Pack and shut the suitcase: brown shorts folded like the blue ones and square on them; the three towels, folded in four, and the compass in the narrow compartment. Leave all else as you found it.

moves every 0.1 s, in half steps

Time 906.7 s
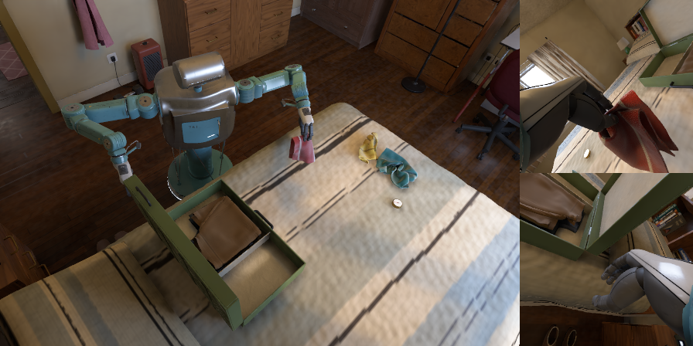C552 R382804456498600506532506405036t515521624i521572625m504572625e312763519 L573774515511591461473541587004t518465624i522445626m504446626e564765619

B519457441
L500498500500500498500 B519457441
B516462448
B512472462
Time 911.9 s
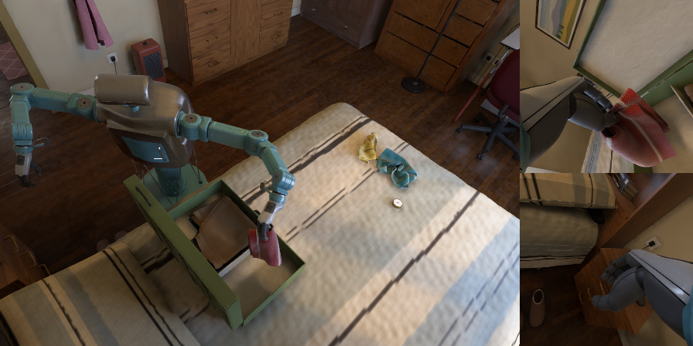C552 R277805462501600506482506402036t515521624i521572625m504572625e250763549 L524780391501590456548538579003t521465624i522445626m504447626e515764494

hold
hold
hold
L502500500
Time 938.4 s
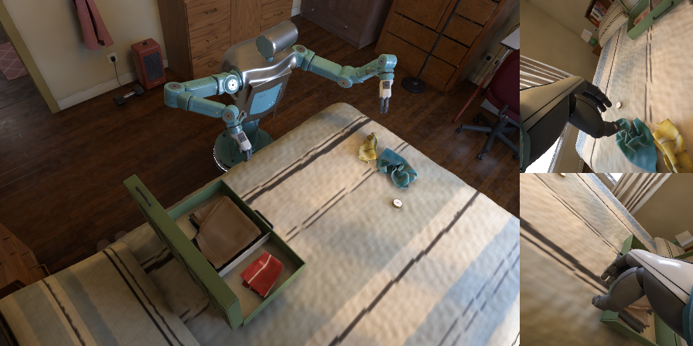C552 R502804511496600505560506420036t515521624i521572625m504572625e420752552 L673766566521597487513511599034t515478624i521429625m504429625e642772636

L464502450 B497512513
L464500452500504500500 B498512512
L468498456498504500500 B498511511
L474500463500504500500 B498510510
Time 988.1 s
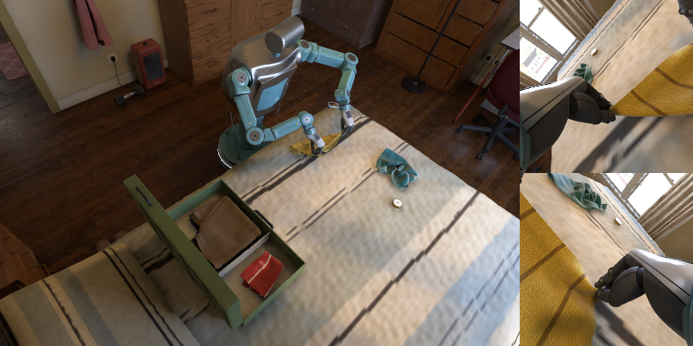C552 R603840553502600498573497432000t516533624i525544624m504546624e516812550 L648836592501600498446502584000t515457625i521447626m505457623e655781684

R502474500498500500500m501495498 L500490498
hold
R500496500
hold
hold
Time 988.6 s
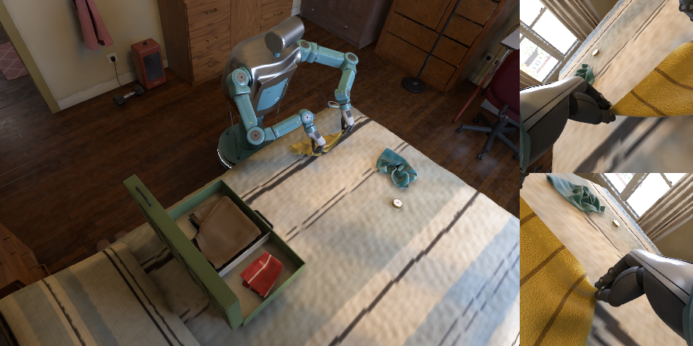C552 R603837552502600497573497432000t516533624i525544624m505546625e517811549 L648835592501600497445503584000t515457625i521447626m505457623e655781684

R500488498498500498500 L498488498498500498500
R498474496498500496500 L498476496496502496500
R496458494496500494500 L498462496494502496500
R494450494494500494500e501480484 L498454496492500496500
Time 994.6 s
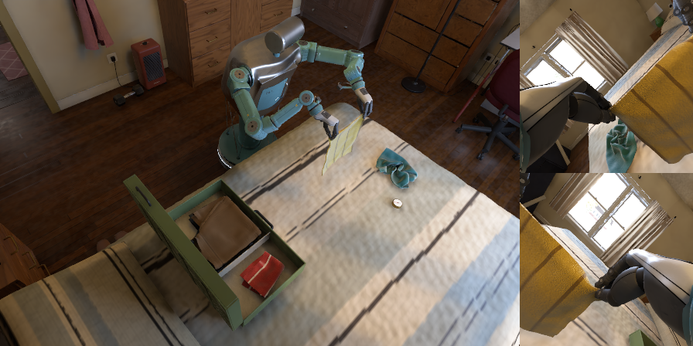C552 R606775521531591473569459440000t516533624i525544624m505546625e517784535 L653775561520591464456541580000t515457625i521447626m505457623e654763664

hold
hold
hold
hold
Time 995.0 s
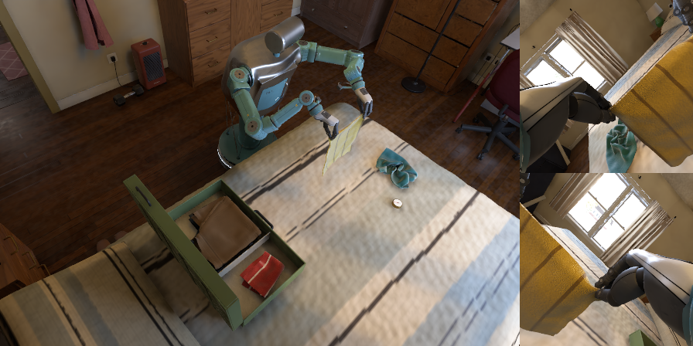C552 R606775521531591473569459440000t516533624i525544624m505546625e517784535 L653775561520591464456541580000t515457625i521447626m505457623e654763664

hold
hold
hold
hold
R502500498 L500500498
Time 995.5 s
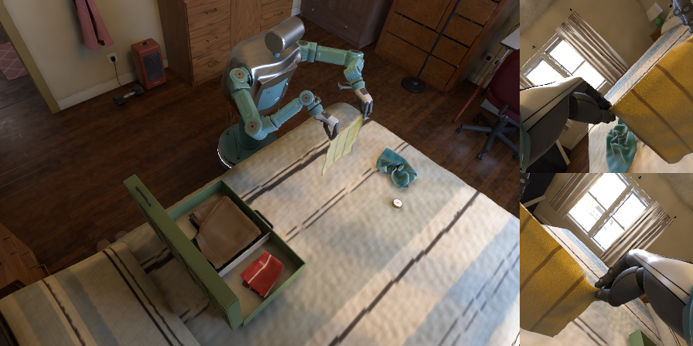C552 R606775521531591473569459440000t516533624i525544624m505546625e517784535 L653775560520591464456541580000t515457625i521447626m505457623e654763664

R506502490 L506502490
R513504481 L515504483
R521506471498500498500 L523506473498500498500
R528506465 L528506465
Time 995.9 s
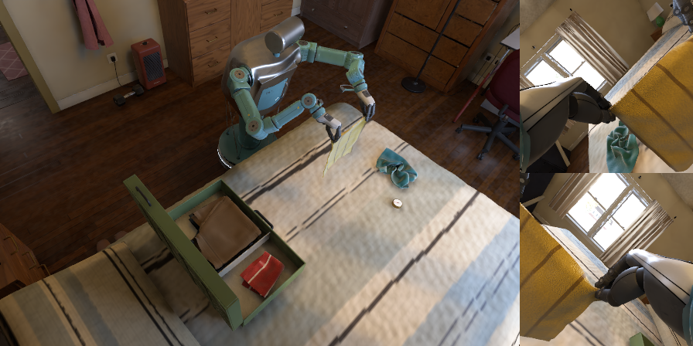C552 R610776516531591473569459440000t516533624i525544624m505546625e518784536 L656776556521591464457542580000t515457625i521447626m505457623e654763662

R530506461498500496500 L530506461496500500500
R530508459 L530508461496500500500e491498476
R528510461498500498500 L528510463
R524516467498500498500 L526514467498500498500
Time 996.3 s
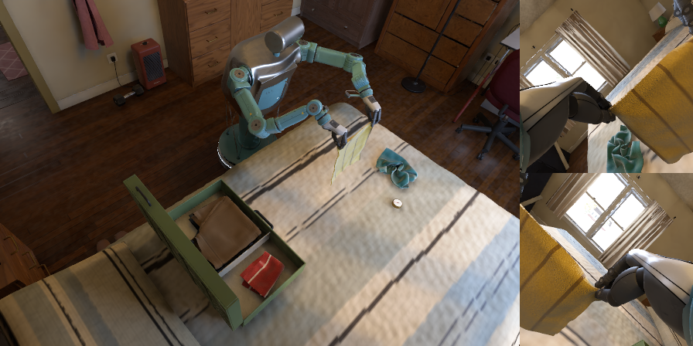C552 R616778508532590472568457441000t516533624i525544624m505546625e521783537 L662778548521590462457543579000t515457625i521447626m505457623e652763657

R517528477 L519528475
R511538489 L511538487
R496536506502502502500 L494538508502500502500
R481532521504502504500 L481530523504500502500
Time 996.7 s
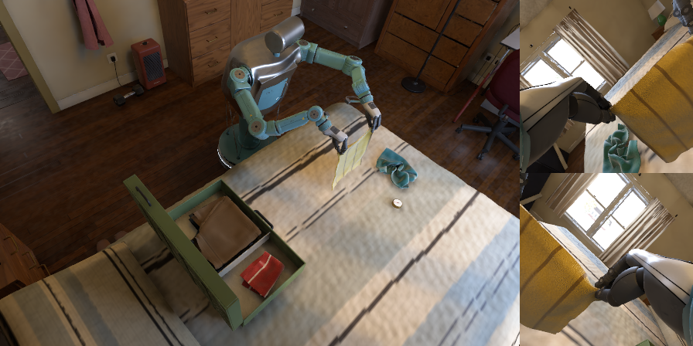C552 R617785507532591473568458440000t516533624i525544624m505546625e521786538 L663785547520591463456542580000t515457625i521447626m505457623e651767655

R473528529504500506500e476516493 L474528531506500504500
R472528531506500506500 L472528531508500504500
R472528531506500506500 L472528531508500504500
R474526531506500506500 L472526531508500504500
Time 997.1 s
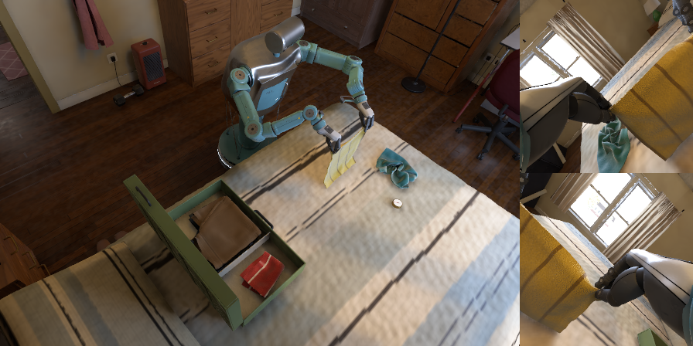C552 R611791513528593476570463439000t516533624i525544624m505546625e516790537 L657791554518593468455537581000t515457625i521447626m505457623e653769659

R472526531506500506500 L472526531506500504500e505502520
R472528533506500506500 L472526531506500502500
R472526533504500504500 L474526533506500502500
R472526531504500504500 L472528531506500504500
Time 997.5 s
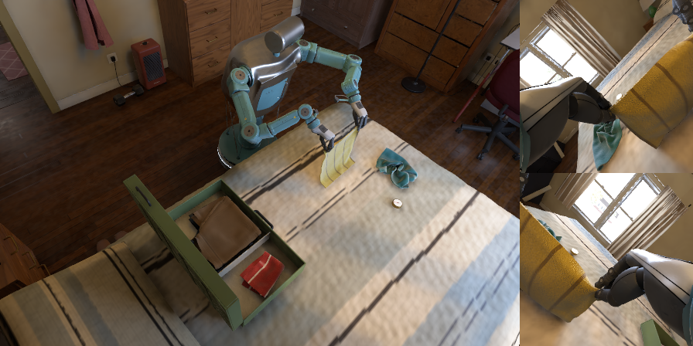C552 R605797520525594478571467437000t516533624i525544624m505546625e512794537 L651797561516594471454533583000t515457625i521447626m505457623e654771664

R472526531504500506500 L472528531506500504500
R472526531506500506500 L472526531508500504500
R474528531506500506500 L472526531508500504500
R475528529506500506500 L472528531506500504500
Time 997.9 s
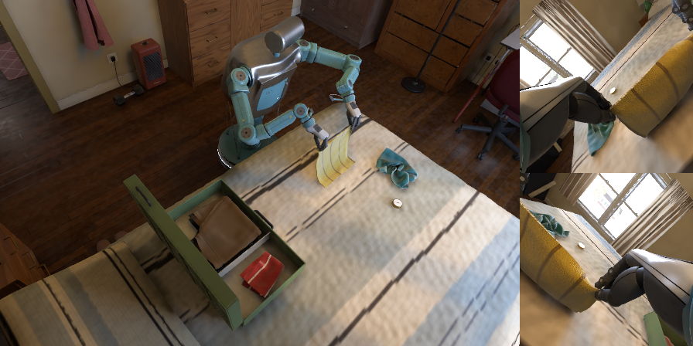C552 R599803527521596482572472437000t516533624i525544624m505546625e508797538 L645803567513596476454528584000t515457625i521447626m505457623e654773667

R475530529506500506500 L475530529506500502500
R475530529504500506500 L477530529508500502500e503504512
R475530529504500506500e482512501 L475530529508500504500e503502512
R475530529506500504500e482510501 L475530529506500504500
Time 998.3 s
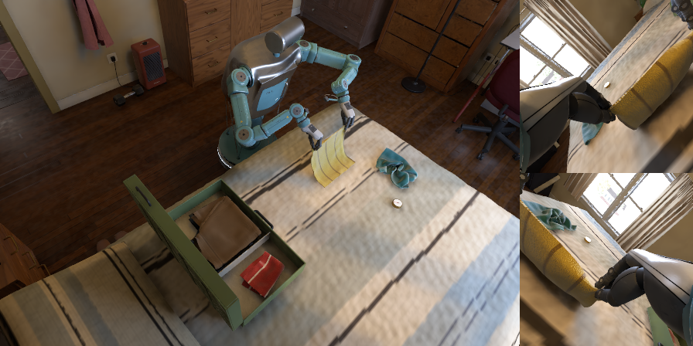C552 R594809533517597485573477436000t516533624i525544624m505546625e505801538 L640809573511597480453523585000t515457625i521447626m505457623e655775670

R474530531506500506500 L475530529506500504500
R474532531506500506500 L475532529508500504500
R477530529506500506500 L475532529508500504500
R475530529506500506500 L475530529508502504500
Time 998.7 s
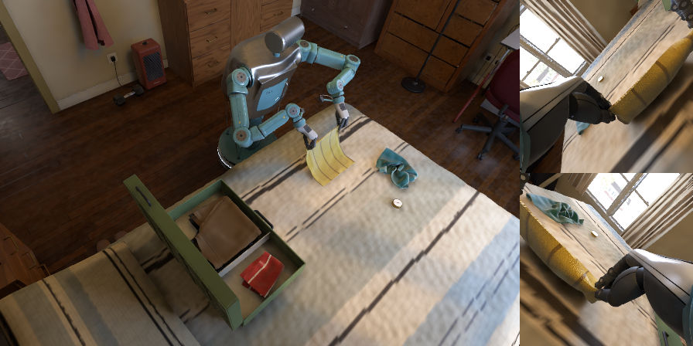C552 R588816540513598489574482435000t516533624i525544624m505546625e501804540 L634816580508598485452518586000t515457625i521447626m505457623e655777672

R475530529504498506500 L475530529508500504500
R475532529506500506500 L474530531508500504500
R475532529506500506500 L475530529508500504500
R477530529506500506500 L475530529508500504500
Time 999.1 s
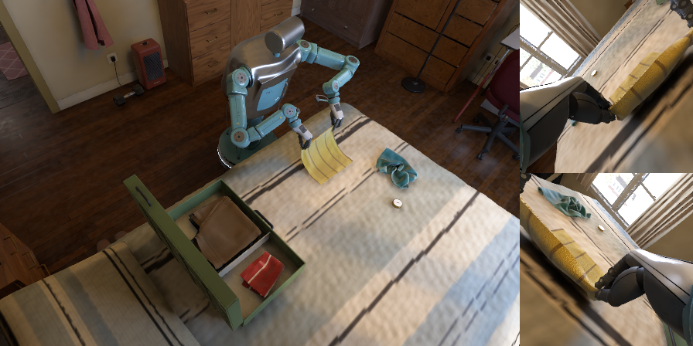C552 R582822546509599492575488435000t516533624i525544624m505546625e498808541 L629822586505599490452511587000t515457625i521447626m505457623e655780674

R475530529508500508500 L475530529510500504500e500506504
R475528529508500508500 L475530529510500504500e500504504
R474530531508500508500 L475530529510500504500t502479492
R475530529508500508500 L475530529510500504500
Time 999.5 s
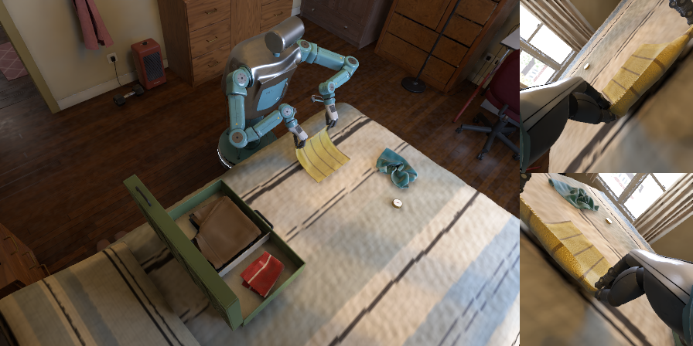C552 R577829553503600497575496434000t516533624i525544624m505546625e495811543 L623829593502600497452504588000t515456625i521447627m505457623e654782675

R475530529508500508500 L475530529510500504500
R477530529506500508500 L475530527508500504500
R481524525506500506500 L477524523508502504500
R485518517504500504500 L485518517506500504500
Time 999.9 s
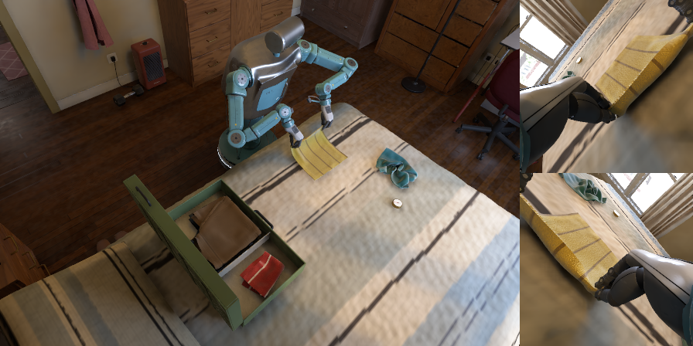C552 R572834558499600502575502434000t516533624i525544624m505546625e493814545 L618834598499600502452498588000t515456625i521446627m505457623e654785676

R492510510502500504500 L492510510
hold
R500500500
L500500500
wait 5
R500498500 L500498500
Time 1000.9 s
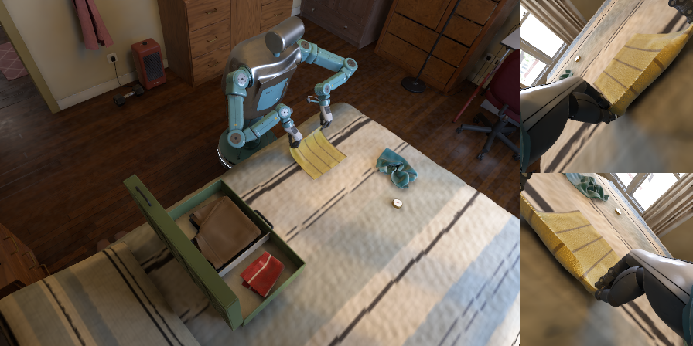C552 R571835559497600502575503434000t516533624i525544624m505546625e492814546 L618835599498600503452497587000t515456625i521446627m505457623e654785676

R504492494502500500500 L504492494502500500500
R509484488e511486489 L509484488504500502500
R513476481504500502500e517480485 L513476481504500502500
R515472477504500504500 L515472477504500502500
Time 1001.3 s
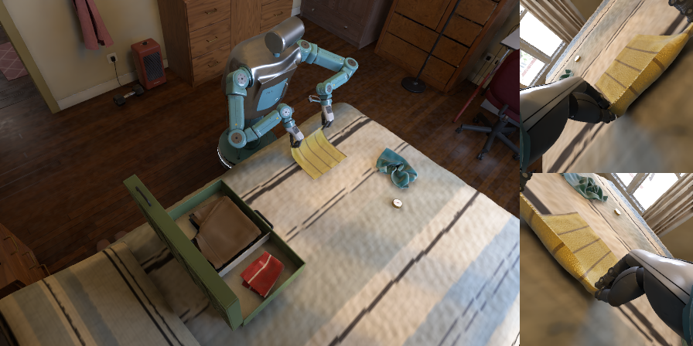C552 R573832557497600504575505434000t516533624i525544624m505546625e494812544 L619832597497600505452494587000t515456625i521446627m505457623e654784674

R517470475504500504500 L517470475504500502500
R519472473504498504500 L519472473506500504500
R523478471506500504500 L523480471506500504500e501478480
R526486467506500506500 L526486467506500502500
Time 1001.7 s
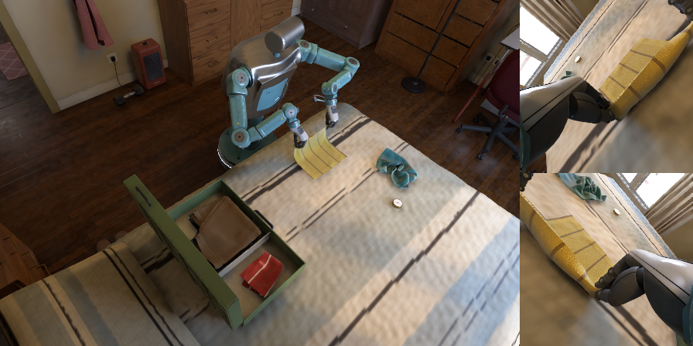C552 R576827552494600506575509435000t516533624i525544624m505546625e500808542 L622827592495600508452490587000t515456625i521446627m505457623e654780670

R526490465 L528490465506500502500
R526492465504500504500 L528490465504502502500
R526494465504500504500 L528492465504500502500
R528494465504500504500 L526496465504500502500
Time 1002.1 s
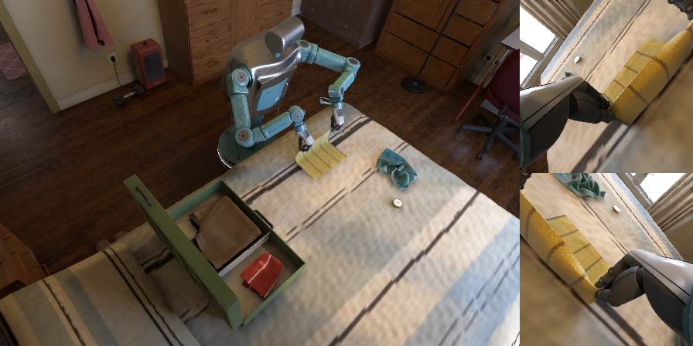C552 R582825544489599510575515435000t516533624i525544624m505546625e505805541 L629825584493599513452485587000t515456625i521446627m505457624e654778665

R526502465504500504500 L526502465506500502500
R526508467504500504500 L526510467506500504500
R526514469504500504500 L528514467506500504500
R526514467504500504500 L528514467506500502500
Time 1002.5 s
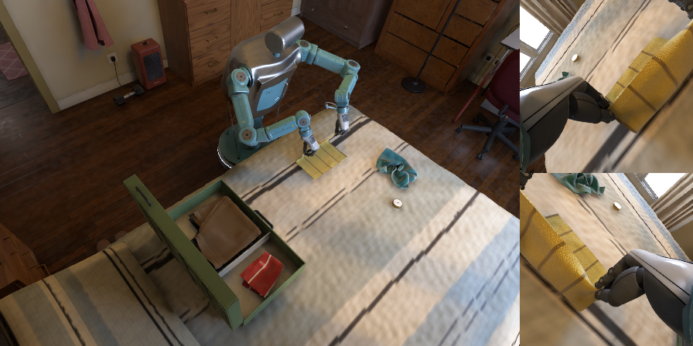C552 R588826537486598513574520436000t516533624i525544624m505546625e509802540 L634826577490598517453480586000t515456625i521446627m505457624e652778659

R526514467504500504500 L526514465504500502500
R526514467504500504500 L526514467504500502500
R523518471502500504500 L525518471506500502500e487498471
R521524473502500504500 L523522471504500502500e487500471
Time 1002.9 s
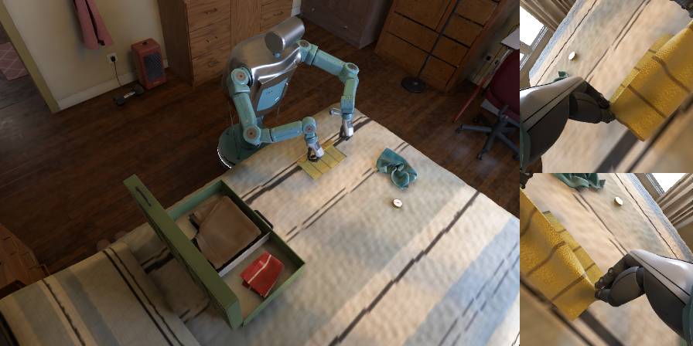C552 R593829530482597517573525436000t516533624i525544624m505546624e515800541 L640829570488597521453475585000t515456625i521446627m505457624e649778653

R521526473502500502500 L521528473504500502500
R521530475502500502500 L521532475
R519530475502500502500 L521530475502500500500
R519530477502500502500 L521528475502500500500
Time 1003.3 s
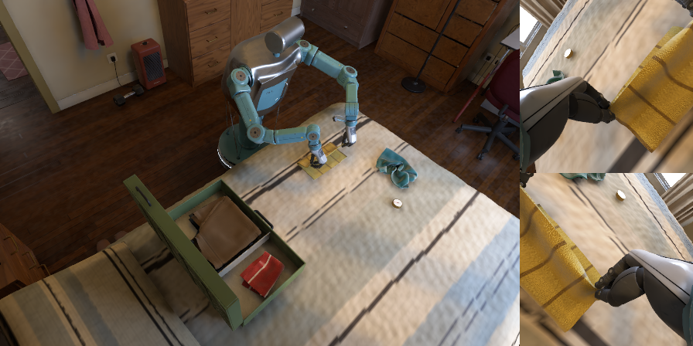C552 R597835525480596518573528437000t516533624i525544624m505546624e519799543 L644835565487596524454473584000t515456625i521446627m505457624e646780647

R519530477502500502500 L519530475504500502500
R517532479502500502500 L519532479
R515536481 L517536481502500500500
R513536485500500502500 L513536485502500500500
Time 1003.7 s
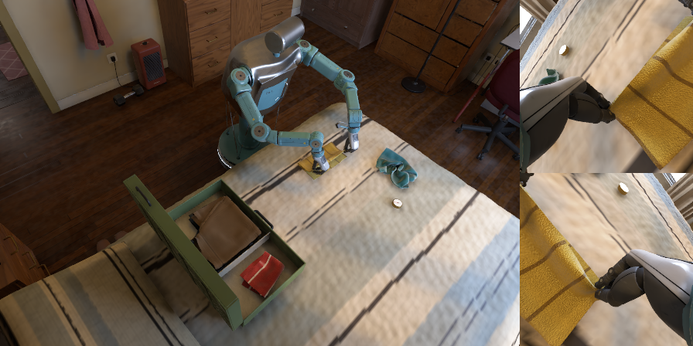C552 R601842521478595520572530438000t516533624i525544624m505546624e524799545 L648842560485595526454470584000t515456625i521446627m505457624e641783641

R509532488 L509532486
R506524490500500500500 L508524490
L504512494500500500500
R502504498500500500500 L502504498
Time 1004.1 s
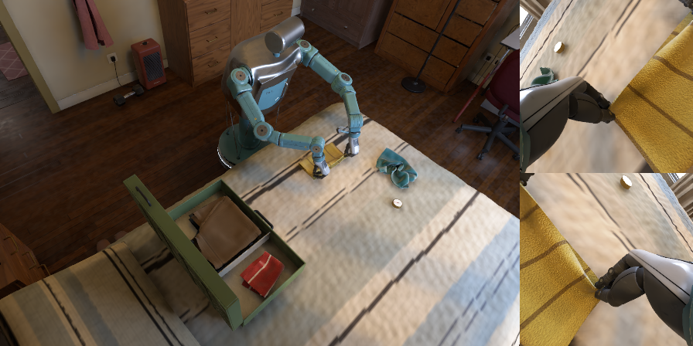C552 R602848519477595521572531438000t516533624i525544624m505546624e527799546 L650848558485595527454469583000t515456625i521446627m505457624e638785637

hold
hold
R502498498
R502498496498502498500 L500498498498500498500
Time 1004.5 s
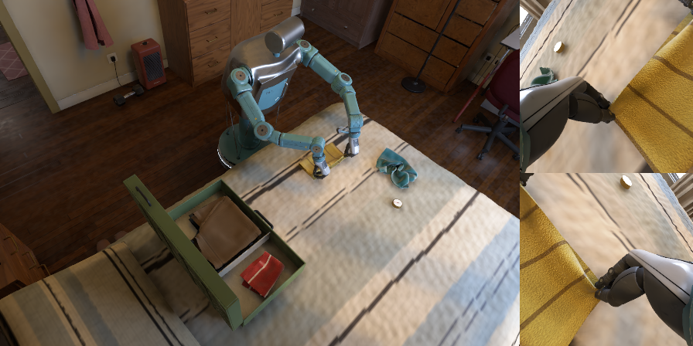C552 R602848518477595521572531438000t516533624i525544624m505546624e527798546 L650848558485595527454469583000t515456625i521446627m505457624e638785637

R504498494 L502498498
R504500494498500500500
L502498500
hold
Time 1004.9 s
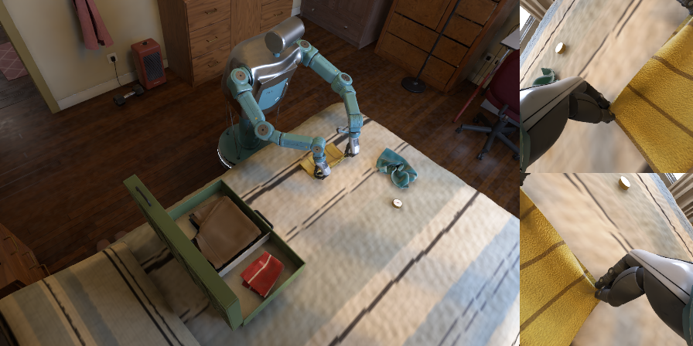C552 R603847517478595519572530437000t516533624i525544624m505546624e528798547 L650847558486595526454470584000t515456625i521446627m505457624e638785638

hold
hold
R500496498498500496500i495492496 L500498500496498498500t502481492
R500494498496500494500t501512496i496498499m499503500 L502496500494498498500t501491496i499508497m499494501
R500494498496500494500t500498499i497515502m499515501 L502496500494500498500t501508499i500492499m499481502
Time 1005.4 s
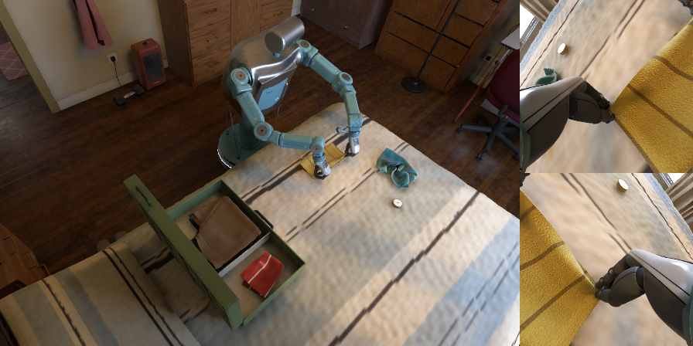C552 R604847517480596518572527437000t515533624i523545624m505546624e526799546 L650847558487596524453473584000t515456625i521446627m505456623e639785639

R500496498496500496500t500488500i498525502m499527503 L502494498494500498500t501520500i500483500m499470504
R500494496494500496500t501485501i500524501m500522501 L502494500494500496500t501521500i499481498m499476502
R502494496494500494500t500488501i499517499m500513499 L502494500492500496500t500522500i499484498m501482500
R500492498496500494500t500495500i499509499m500506499 L502494500492500498500t499511499i499489497m501487498
